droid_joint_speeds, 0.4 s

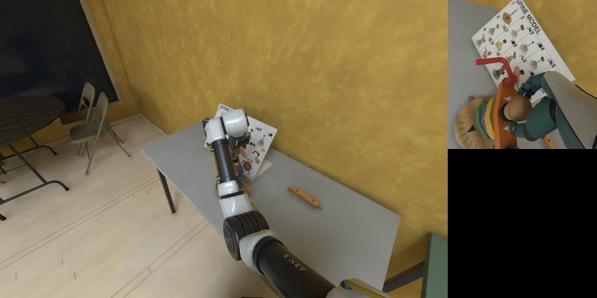R joints 46 -10 79 -26 -92 25, 624 -208 259, 0 0 -100, 88 -47 0, 49, tips 15 15 125, 24 78 126, 7 79 126, -10 40 63, -21 39 58. Torso joints 387. Base. Camera 84 -23 722, 76 -19 -62, -24 -97 0

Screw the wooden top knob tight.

[0.05, 0.46, 0.15, 1.56, -0.16, -1.54, 0.49, 0.000, 0.000, 0.000, 0.000, 0.000, 0.000, 0.000, 0.000, 0.000, 0.000, 0.001, 0.002, 0.000, 0.000, 0.003, 0.000, 0.000, 0.000, 0.000]
